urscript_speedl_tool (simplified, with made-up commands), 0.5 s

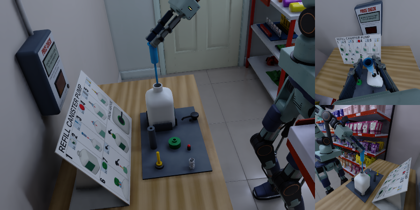R -53 416 940, -73 62 -28, -36 0 93, 36. Camera 804, -6 60 80, 100 10 0

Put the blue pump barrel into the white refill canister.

speedl(in_tool([-0.111, 0.001, 0.088, 0.00, 0.01, 0.02]), a=5)
rq_move(199)
